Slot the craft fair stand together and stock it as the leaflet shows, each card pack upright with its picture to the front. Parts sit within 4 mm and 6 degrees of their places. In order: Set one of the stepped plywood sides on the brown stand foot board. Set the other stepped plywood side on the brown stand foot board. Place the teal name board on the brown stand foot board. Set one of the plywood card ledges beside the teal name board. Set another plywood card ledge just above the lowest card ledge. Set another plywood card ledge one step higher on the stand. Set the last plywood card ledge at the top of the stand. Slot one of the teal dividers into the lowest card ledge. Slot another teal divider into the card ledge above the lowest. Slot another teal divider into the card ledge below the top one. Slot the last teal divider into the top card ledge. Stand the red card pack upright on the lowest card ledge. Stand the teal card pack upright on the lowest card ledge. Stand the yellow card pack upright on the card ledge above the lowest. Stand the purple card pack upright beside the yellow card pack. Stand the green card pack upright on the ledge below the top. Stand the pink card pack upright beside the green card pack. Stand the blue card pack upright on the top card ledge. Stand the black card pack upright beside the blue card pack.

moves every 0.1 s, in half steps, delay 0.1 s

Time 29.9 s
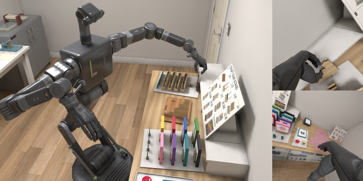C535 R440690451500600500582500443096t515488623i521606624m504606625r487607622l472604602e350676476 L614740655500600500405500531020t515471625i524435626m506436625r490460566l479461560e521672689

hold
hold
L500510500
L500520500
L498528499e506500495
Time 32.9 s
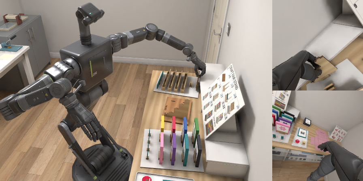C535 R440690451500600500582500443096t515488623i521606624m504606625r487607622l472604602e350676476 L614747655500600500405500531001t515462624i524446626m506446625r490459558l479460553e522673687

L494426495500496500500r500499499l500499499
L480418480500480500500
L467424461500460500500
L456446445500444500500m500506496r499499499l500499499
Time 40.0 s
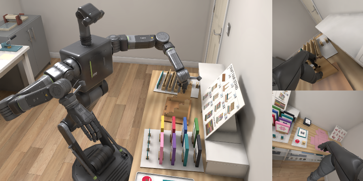C535 R440691450500600500582500443096t515488623i521606624m504606625r487607622l472604602e350676476 L578750611504600505478506403020t515471624i524436626m506436625r490460566l478461560e539674648

L499434502
L499422502e496460512
L500416503
L500424503
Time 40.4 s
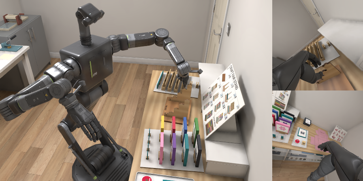C535 R440691451500600500582500443096t515488623i521606624m504606625r487607622l472604602e350676476 L578736611504600505478506403020t515471624i524436626m506436625r490460566l478461560e539668651

L499444502500500500500e496470505
L500470500e497476500
hold
hold
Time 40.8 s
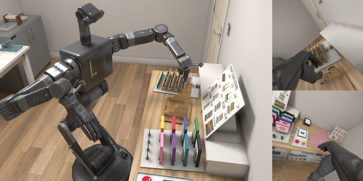C535 R440690451500600500582500443096t515488623i521606624m504606625r487607622l472604602e350676476 L578727611504600505478505403020t515471624i524436626m506436625r490460566l478461560e538662652

hold
hold
B499501504
B496503515
L499498504 B491507531
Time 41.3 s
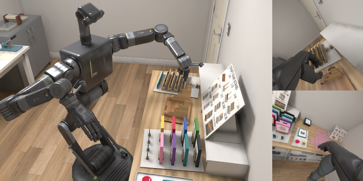C535 R441691451500600500583500444096t515488623i521606624m504606625r487607622l472604602e350676476 L578727612504600505479506402020t515471624i524436626m506436625r490460566l478461560e538662652

B486511547
B483513560
B481514568
B479516573
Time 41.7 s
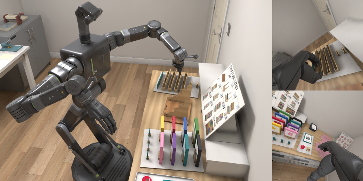C535 R458690462500600500590500457096t515488623i521606624m504606625r487607622l472604602e363676474 L571727642503600505493506400020t515471624i524436626m506436625r490460566l478461560e527662672

B479516571
B480514567
B483512558
B487510546
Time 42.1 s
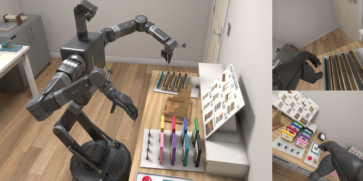C535 R480690481500600500597500475096t515488623i521606624m504606625r487607622l472604602e384676474 L555727680502600506513505401020t515471624i524436626m506436625r490460566l478461560e505662701

B492507530
B497503513
hold
hold
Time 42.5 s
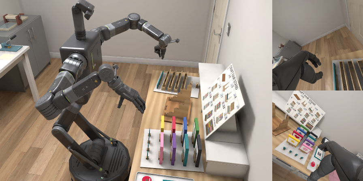C535 R486690490500600500598500482096t515488623i521606624m504606625r487607622l472604602e394676475 L546727693502600506520505402020t515471624i524436626m506436625r490460566l478461560e493662713

hold
hold
hold
L498480503500504500500t500498500i500502499m500502500
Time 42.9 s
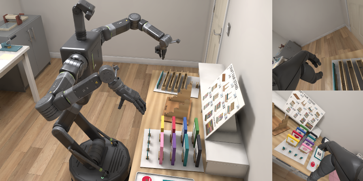C535 R487691489500600500598500482096t515488623i521606624m504606625r487607622l472604602e394676475 L547727692501600506520506402020t515471624i524436626m506436625r490460566l478461560e493662713

L497464500500514500500t500496499i500503499m500501500e490472507
L498472496498536499500t500498500i500502500m500501500e484468515
L496498495497556500500t500497499i500501500m500501500e473478530
L494522495499570502500t500493498i499503499m500503499r500500498l501500498
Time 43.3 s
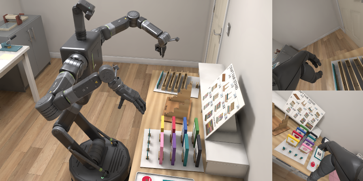C535 R487691489500600500598500482096t515488623i521606624m504606625r487607622l472604602e394676475 L547722691503600505504505400016t515468624i524438625m506437625r490460566l478461560e492658714

L494532495499572502500t500501500i500499500m500501500r500500501l501500500
L496536495499572502500i500499500r500500501
L496538495497572500500m500499501
L496542495499572502500
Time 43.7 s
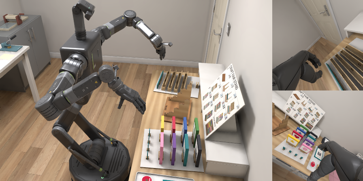C535 R487691489500600500598500482096t515488623i521606624m504606625r487607622l472604602e394676475 L546729690503600503457504410015t515468624i524438625m506438625r490460566l479461559e485659722

L495544494499574502500
L496542492499572502500
L496542495499572502500
L496542495499572502500
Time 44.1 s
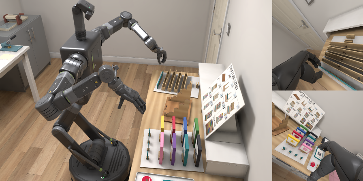C535 R487690489500600500598500482096t515488623i521606624m504606625r487607622l472604602e394676475 L545737688503600501418503442016t515469624i524438625m506438625r490460566l479461560e477664730

L496542495499572502500
L498544493499572502500e461528529
L499548494499572502500
L499552494499572502500
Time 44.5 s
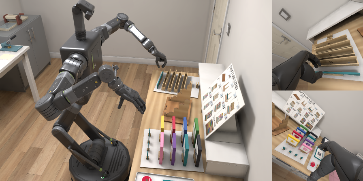C535 R486690489500600500598500482096t515488623i521606624m504606625r487607622l472604602e394676475 L545746687501600500401501488016t515469624i524438625m506438625r490460566l479461560e469668736

L498554496499568502500
L498558496499550502500
L501554498500526500500
L501536498
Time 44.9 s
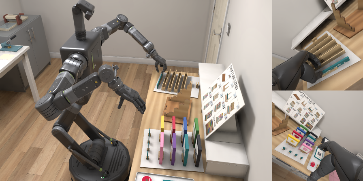C535 R486690489500600500598500482096t515488623i521606624m504606625r487607622l472604602e394676475 L544757686500600500404500529016t515469624i524438625m506438625r490460566l479461560e467671737

hold
hold
hold
hold
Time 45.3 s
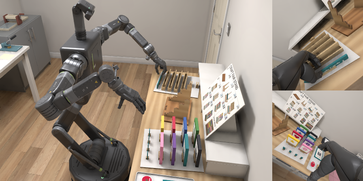C535 R487690489500600500598500482096t515488623i521606624m504606625r487607622l472604602e394676475 L544760685500600500405500530016t515469624i524438625m506438625r490460566l479461560e469672736

L500512500
L501526498
L501534496500502500500
L502532497
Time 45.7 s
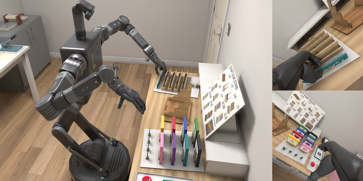C535 R486690489500600500598500482096t515488623i521606624m504606625r487607622l472604602e394676475 L544764685500600500405500530016t515469624i524438625m506438625r490460566l479461560e470673736

L501532498
L500530500
L498518499
hold
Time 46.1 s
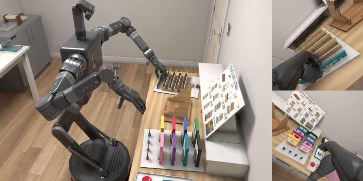C535 R487690489500600500598500482096t515488623i521606624m504606625r487607622l472604602e394676475 L544770685500600500405500531016t515469624i524438625m506438625r490460566l479461560e472676734

hold
Lt500498501i500501501m500503500
Lt500496501i500504501m500505500
Lm500505500
Lt500494500i500507500m500505500
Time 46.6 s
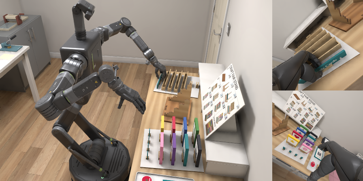C535 R487690489500600500598500482096t515488623i521606624m504606625r487607622l472604602e394676475 L544770685500600500405500531013t515467625i524439626m506440625r490460566l479461560e472676734

Lt500494500i500507500m500505500
Lt500494499i500507499m500506499
Lt500497499i500503499m500502499
Lt500492497i499504498m499503498r500500498l500500499
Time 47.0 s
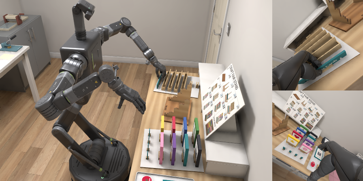C535 R487690489500600500598500482096t515488623i521606624m504606625r487607622l472604602e394676475 L544770685500600500405500531003t515463625i524445627m507445626r490460566l479461560e472676734

Lt501487495i498506497m499505497r500500497l500500497
Lt501486495i498508497m499506497
Lr500500497
Lr500500497l501500498
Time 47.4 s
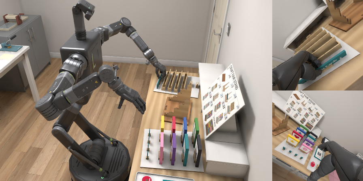C535 R487690489500600500598500482096t515488623i521606624m504606625r487607622l472604602e394676475 L544770685500600500405500531002t515462624i524445626m506445625r490460563l479461557e472676734

L500490500l501499498
L500474500r500500497l501499498
L500454497l500500498
L500438487r500499497l500500498
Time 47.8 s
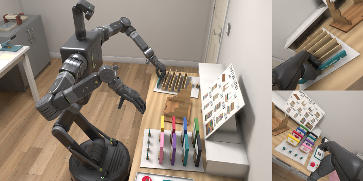C535 R487691489500600500598500482096t515488623i521606624m504606625r487607622l472604602e394676475 L544767685500600500405500531002t515462624i524445626m506445625r490460560l479460555e472676734

L501434466
L505440436498500499500r500499498l500499498
L507454410
L508470399500498500500r500499498
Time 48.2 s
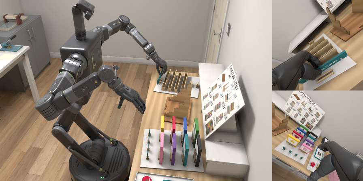C535 R486690489500600500598500482096t515488623i521606624m504606625r487607622l472604602e394676475 L545755676501600500405501531001t515462624i524446626m506445625r490459558l479459552e471672735

L507482390
L507488380l500499499e573500435
L507488373498500499500e575498426
L507488373e573502415
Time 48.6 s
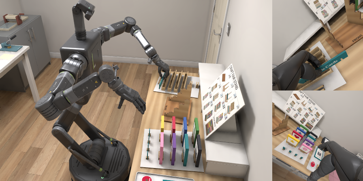C535 R487690489500600500598500482096t515488623i521606624m504606625r487607622l472604602e394676475 L547752654501600500405501530001t515462624i524446626m506445625r490458556l478458551e483673726

L506488375498498499500e566504414
L506488375e562506406
L506492378e557508400
L507484376500498497500e550504395
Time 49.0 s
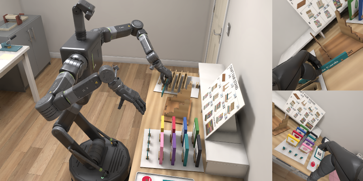C535 R487691489500600500598500482096t515488623i521606624m504606625r487607622l472604602e394676475 L548750629501600499404501529001t515462624i524446626m506445625r490458556l478458551e497673708

L507488383e541506398
L505496392e532510399
L505506406498500499500e524512408
L502528420
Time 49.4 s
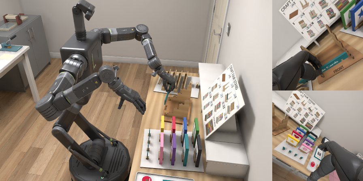C535 R487691488500600500598500482096t515488623i521606624m504606625r487607622l472604602e394676475 L550749605502600500404502528001t515462624i524446626m506445625r490458556l478458551e506674688

L501546446
L500552473
L501540496
L499520504
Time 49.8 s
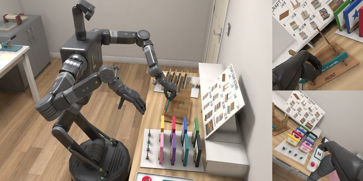C535 R487691488500600500598500482096t515488623i521606624m504606625r487607622l472604602e394676475 L551758595502600499404502528001t515462624i524446626m506445625r490458556l478458551e508680676

L498504503
hold
hold
L499488502
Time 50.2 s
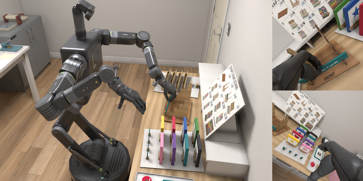C535 R487691489500600500598500482096t515488623i521606624m504606625r487607622l472604602e394676475 L551759596502600499404502528001t515462624i524446626m506445625r490458556l478458551e508682675

L499480502
L500480503
hold
hold
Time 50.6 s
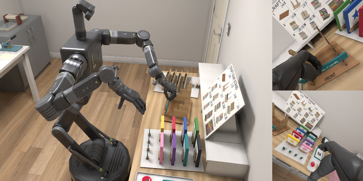C535 R487691489500600500598500482096t515488623i521606624m504606625r487607622l472604602e394676475 L551757595502600499404503528001t515462624i524446626m506445625r490458556l478458551e508681676

hold
L494510501501496496500
L491520498500492493500
L490528497500494493500
L496526499e498514489
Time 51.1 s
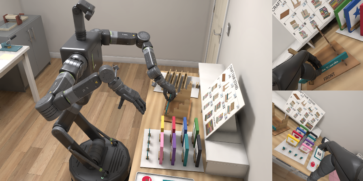C535 R487691489500600500598500482096t515488623i521606624m504606625r487607622l472604602e394676475 L550759595505600499403505525001t515462624i524446626m506445625r490458556l478458551e508683675

L498518503
hold
hold
L499498502
Lt502487496i498508497m500506497r499499500
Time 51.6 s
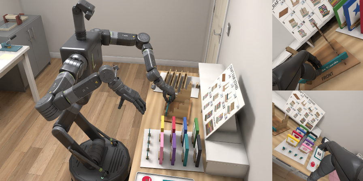C535 R487691489500600500598500482096t515488623i521606624m504606625r487607622l472604602e394676475 L550763595506600500403506525001t515462624i524446626m506445625r490458556l478458551e507685673

hold
L499500502
hold
hold
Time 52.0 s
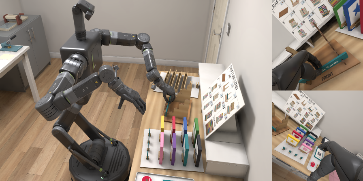C535 R487691489500600500598500482096t515488623i521606624m504606625r487607622l472604602e394676475 L550763595506600500403506525001t515462625i524446626m506445625r490457556l478458551e507685673

L499500502
L499506502
L499516502
L499524502
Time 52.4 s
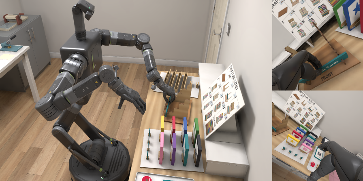C535 R487691489500600500598500482096t515488623i521606624m504606625r487607622l472604602e394676475 L550764595506600500403506525001t515462625i524446626m506445625r490457556l478458551e507685673

L499520502
L499510502
hold
hold
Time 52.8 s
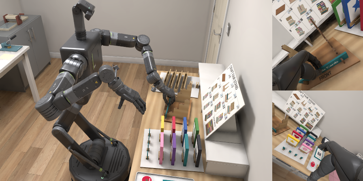C535 R487691489500600500598500482096t515488623i521606624m504606625r487607622l472604602e394676475 L550767595506600500403506525001t515462625i524446626m506445625r490457556l478458551e507688672

Lt501493498i499504499m500503499
Lt500501500i500501500m500501500
Li500499500m500499500
Lt500502500i500498500m500498500
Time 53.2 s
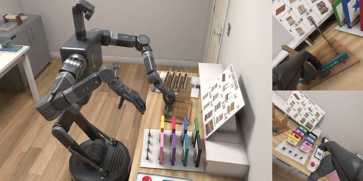C535 R487691489500600500598500482096t515488623i521606624m504606625r487607622l472604602e394676475 L550767595506600500403506525003t515463625i524445626m506445626r490457556l478458551e507688672

Lt500502500i500497500m500497500
Lt500502500i500497500m500497500
Lt500505500i500493500m500495500r500501502l501502502
Li500495500r500502506l500501503
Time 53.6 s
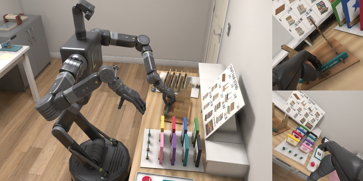C535 R487691489500600500598500482096t515488623i521606624m504606625r487607622l472604602e394676475 L550768595506600500403506525009t515465625i524442626m506441626r490457556l478458551e507688672

Lr500501505l501502506
Lr500501503l500500504
Lr500500502l500500502
Lr500500502l500500502
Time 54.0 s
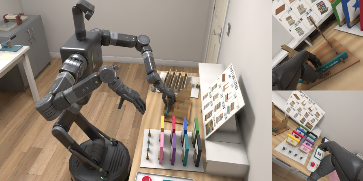C535 R487691489500600500598500482096t515488623i521606624m504606625r487607622l472604602e394676475 L550768595506600500403506525016t515469625i524438626m506438626r490459562l478460556e507688672

Lr500500502
Lr500500502
Lr500500502l500500501
Lr500500502
hold
L498494503r500501501l501501501
L498476506
L501456516e504468518
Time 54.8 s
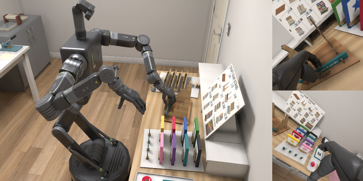C535 R487691489500600500598500482096t515488623i521606624m504606625r487607622l472604602e394676475 L550768595506600500403506525016t515469625i524438626m506438626r490459566l478460559e507688672

L507448545e502456544
L509452579500502503500
L513464604
L514476612499502504500
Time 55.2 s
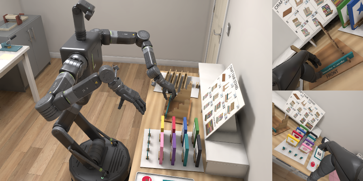C535 R487691488500600500598500482096t515488623i521606624m504606625r487607622l472604602e394676475 L551759603506600500403506525016t515469625i524438626m506438626r490460566l479461559e507681681

L515486621500502503500e470476597
L516484629500502503500e463474597
L515484631500504503500e455470598
L515484634e449476592
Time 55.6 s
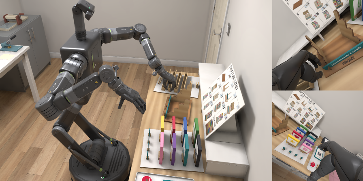C535 R487691489500600500598500482096t515488623i521606624m504606625r487607622l472604602e394676475 L554755626504600500404504527016t515469625i524438626m506438626r490460566l479461559e501676701

L514488635499502504500e447476585
L517486635499502504500
L516488629502502504500
L517482622502502501500
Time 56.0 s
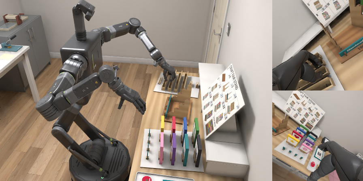C535 R487691489500600500598501482096t515488623i521606624m504606625r487607622l472604602e394677475 L556753652502600499404502529016t515469625i524438626m506438626r490460566l479461559e490672718

L514494615500502503500e455486544
L513504607500502503500e464492535
L511522573e484500515
L503542540
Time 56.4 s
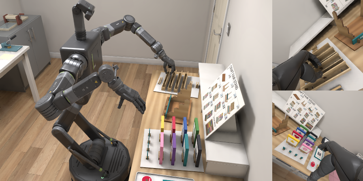C535 R487690489500600500598500482096t515488623i521606624m504606625r487607622l472604602e394675475 L559751675500600500405501530016t515469625i524438626m506438626r490460566l479461559e481669728

L502532511
hold
hold
hold
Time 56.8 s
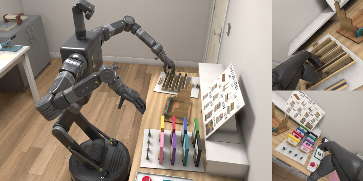C535 R487691489500600500598500482096t515488623i521606624m504606625r487607622l472604602e394676475 L560757680500600500405500530016t515469625i524438626m506438626r490460566l479461559e481671728

hold
L499510502
L497522500500502500500
L498530499
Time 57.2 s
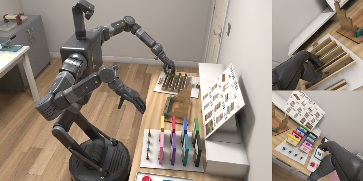C535 R487690489500600500598500482096t515488623i521606624m504606625r487607622l472604602e394676475 L560758680500600500405500530016t515469625i524438626m506438626r490460566l479461559e481671728

L500528500
L500528500
L500524500
L500516500
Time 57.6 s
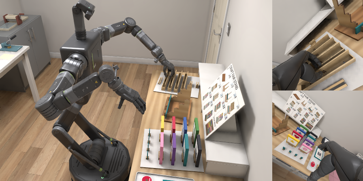C535 R487691489500600500598500482096t515488623i521606624m504606625r487607622l472604602e394676475 L560764680500600500405500531016t515469625i524438626m506438626r490460566l479461559e482674726

hold
L499500502
Lt500496500i499505500m500503500
Lt500493500i499507500m500506500
Li500508499
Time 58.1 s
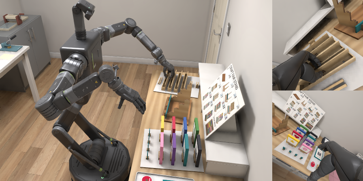C535 R487691489500600500598500482096t515488623i521606624m504606625r487607622l472604602e394676475 L560766680500600500405500531015t515469625i524438626m506438626r490460566l479461559e483675726

Lt500494499i500508499m500506499
Lt500494499m500506499
Lt500499500i500501500m500505500
Lt501495498i499503498m500501499
